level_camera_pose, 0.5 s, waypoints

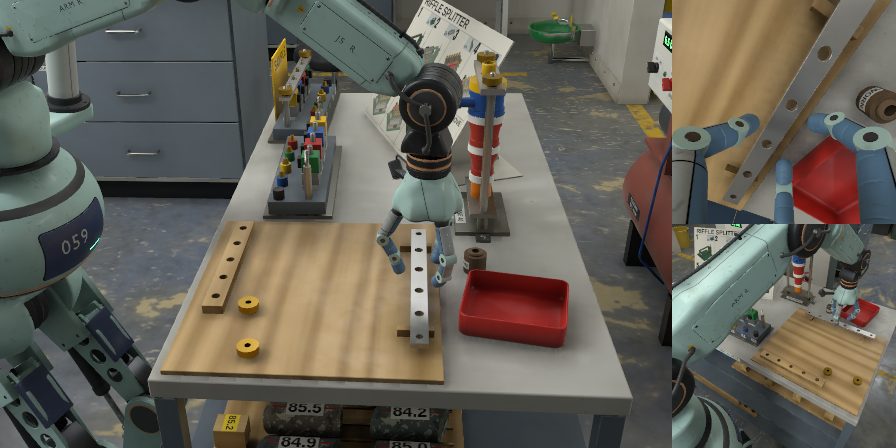R 109 582 931, -1 100 1, 100 1 -9, 54, tips 0 -35 147, 30 17 147, -30 17 147. Base. Camera 634, -1 48 88, 100 3 0
R527645483499600501600501491054t500500500i500500500m500500500 B500500500

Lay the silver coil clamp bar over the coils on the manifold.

R527651483499600501600501491054m501499500
